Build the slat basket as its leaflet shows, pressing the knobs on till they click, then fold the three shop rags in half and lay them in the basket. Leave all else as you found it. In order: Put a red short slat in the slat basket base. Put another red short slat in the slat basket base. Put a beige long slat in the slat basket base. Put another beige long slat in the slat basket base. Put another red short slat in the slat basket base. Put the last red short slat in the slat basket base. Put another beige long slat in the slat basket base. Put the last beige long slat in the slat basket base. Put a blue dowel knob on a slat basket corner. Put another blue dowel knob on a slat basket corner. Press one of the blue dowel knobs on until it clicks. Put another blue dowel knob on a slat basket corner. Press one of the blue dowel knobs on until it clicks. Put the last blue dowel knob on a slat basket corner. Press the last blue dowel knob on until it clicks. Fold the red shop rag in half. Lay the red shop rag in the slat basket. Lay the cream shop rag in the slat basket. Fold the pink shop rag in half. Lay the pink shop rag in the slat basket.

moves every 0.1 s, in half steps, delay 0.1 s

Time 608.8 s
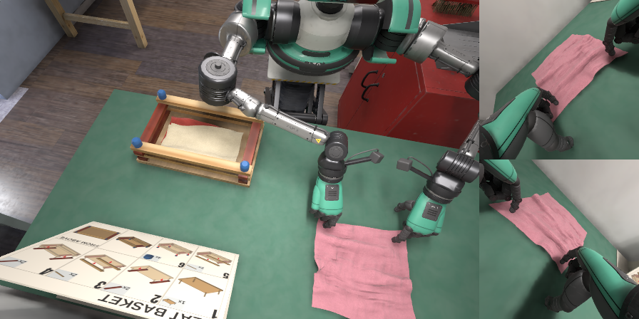C562 R569671304503600509501509400049t515505624i514594625m506544575r490540566l479539559e493615368 L616672293501600509533492594048t515495625i515408625m506457575r490460566l478461560e679620377

R507506533i501489501 L505502533i501507501
R505504533i502488501 L507502531i501507501
R504498526i502489501 L506496523i501507500
R502492520i501489500 L504488516
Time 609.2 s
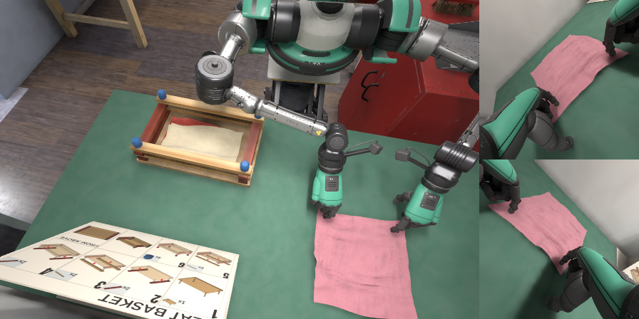C562 R569671310503600509501509400047t515505624i515590626m506544575r490540566l479539559e491615368 L618672299501600509533492594046t515495625i515410626m506457575r490460566l478461560e682619381

R503482509i500493500e502482501 L501476509
R500474500i499500500e502482501 L500470500i500497500
R498476487500500500500i499506500 L498474487i499495500
R494484471498500501500i499507499 L494484473498500499500
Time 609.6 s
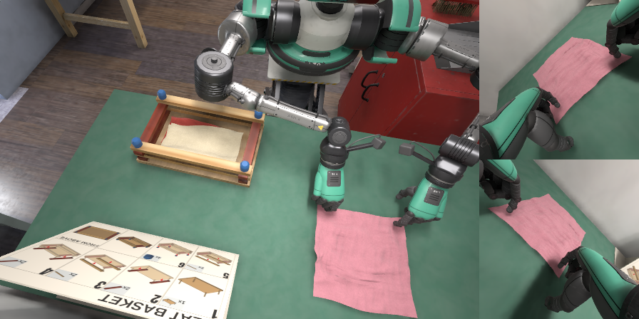C562 R570668312503599510502510401043t515505624i515582626m506544575r490540566l479539559e490612369 L618668300501600509533491594044t515495625i516415626m506457575r490460566l478461560e683618382

R493492454 L490490457496500501500
R490496443496500501500i500503500 L489496448496500501500
R490498438496500501500 L488498444496500501500
R490498438494500500500 L488498442496500501500
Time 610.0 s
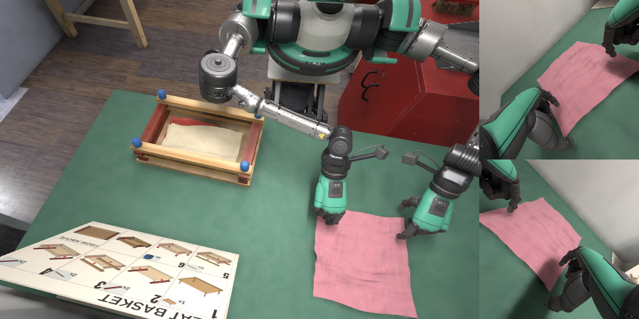C562 R568666301502600508501508400046t515505624i515589625m506544575r490540566l479539559e493613368 L616666291501600507533493594046t515495625i515412626m506457575r490460566l478461560e679618377

R489498440494500500500e523500492 L488498442494500500500e466496469
R489498440494500500500 L488498444494500500500
R490496438494500500500 L488498444494500500500
R490498438496500501500 L488498444494500500500
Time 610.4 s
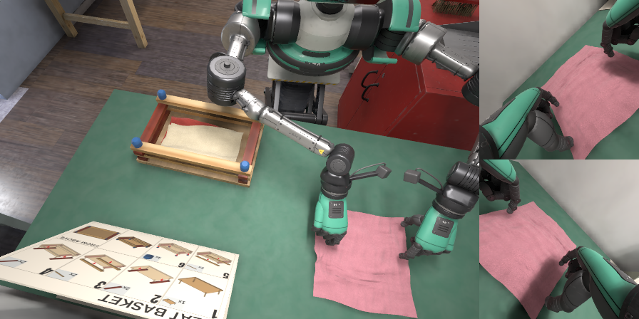C562 R566666288502600505501505400047t515505624i515589626m506544575r490540566l479539559e498613366 L613666279500600504533496594046t515495625i515412626m506457575r490460566l478461560e672618370

R490498438495500503500 L488498442494500500500
R491498441494500500500 L488498444495500503500
R492498450494500500500 L489498453496500501500
R493498460 L492498464496500501500
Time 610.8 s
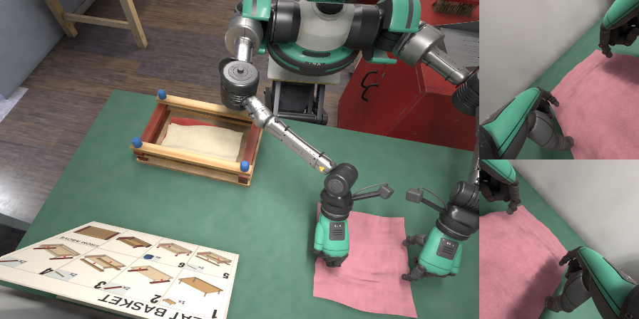C562 R564666275502600502501502400047t515505624i515589626m506544575r490540566l479539559e506616365 L611666267499600501533499594046t515495625i515412626m506457575r490460566l478461560e663619364

R496498478 L496498480
R499498491
R500498500 L500498500
hold
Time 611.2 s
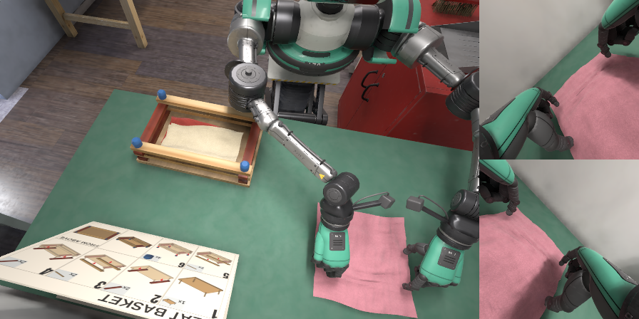C562 R563665271502600501501501400047t515505624i515589626m506544575r490540566l479539559e511617364 L610666263499600500533501594046t515495625i515412626m506457575r490460566l478461560e658620362

Rt500502501i500498500 Lt499499500i500502500
R501502502t500506500i500496500m500500499r500500499 L501502502t500497500i501503500m500500499l500500499
R503504505t500513500i501489500m500500497r500500497l500501498 L503504505t500489500i501511500m500500497r500500497l500500498
R501508509t500503500i500497500m500500499r500500499l500500501 L502510507t500497500i500502500m500500499r499500500l501500500
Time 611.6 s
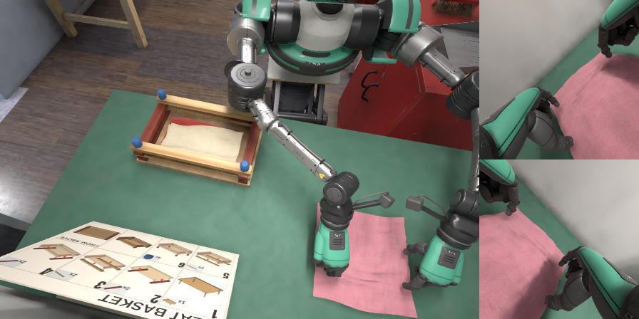C562 R564666271502600501501501400042t515508624i515586626m506544574r490540566l479539559e511617364 L610666263499600499533501594043t515493625i515414626m506457574r490460566l478461559e658620362

R500512513t500506500i500493500l499500500 L501512509t500496500i500505500l501500500
R502514513t500498500i500501500m500500502r500500502l500500501e487496502 L501514511t500501500i500499500m500500502r500500501l500500501
R502512513t500501500i500499500r500500501 L501514511i500502500m500500501
R504510514 L503514511t500498500i500503500e509498505
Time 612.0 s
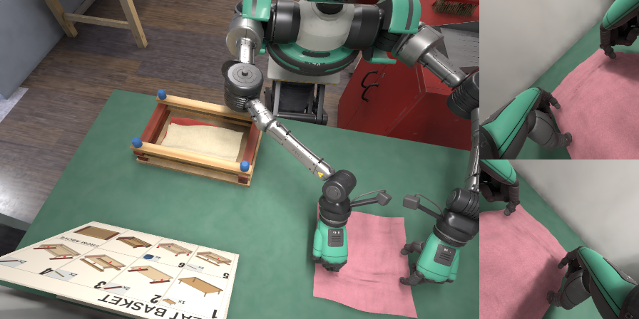C562 R564668274501600501501501400033t515513624i515580626m506544574r490540566l478539559e509617364 L611668265499600499533501594036t515488625i515419626m506457574r490460566l479461559e660621363

R504512514 L503512509t500489499i500513499m500500498r500500498l501500498
R501508509498500499500 L502508507t500499500i500502500m499500500r500500501l501500500
R500506506 L500508506t500501500i500496500m500500501r500500501
Lm500500501l500500501
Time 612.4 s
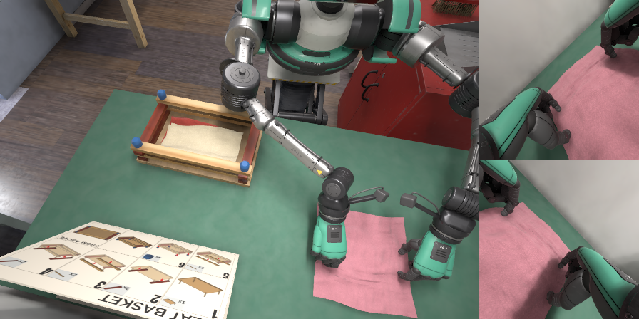C562 R565670276502600500501500400034t515513624i515580626m506544574r490540566l479539559e507617365 L611671267499600499533501594028t515484625i515425626m506457573r490460565l479461559e662621364

R501500502
hold
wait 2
R500502500 L500502500
R500506500 L500506500
